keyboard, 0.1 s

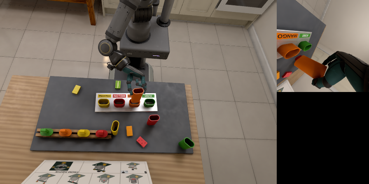R 62 631 309, 15 39 -91, 97 10 21, 28, tips 13 11 105, 12 64 105, 5 38 53. Base. Camera 782, 9 90 44, 100 -10 0

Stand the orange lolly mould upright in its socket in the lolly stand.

> f4 e1 l1 x15 thumb 0 1 0 index 0 -2 0
